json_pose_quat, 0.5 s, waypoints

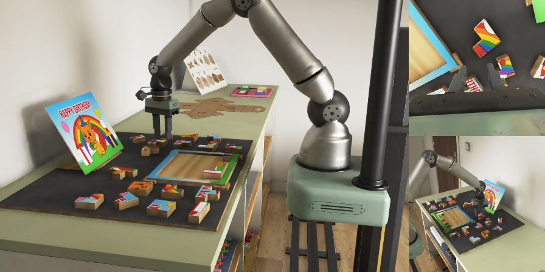R 559 -73 867, -1 0 -100, 91 -41 -1, 37. Camera 124 1250 1242, 21 -94 -26, -98 -22 0
{"arm": {"position": [0.559, -0.073, 0.867], "rotation": [0.002, -0.840, -0.543, 0.005], "gripper": 0.037}}

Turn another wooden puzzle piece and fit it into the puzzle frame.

{"arm": {"position": [0.674, -0.152, 0.859], "rotation": [-0.001, -0.894, -0.448, 0.003]}}
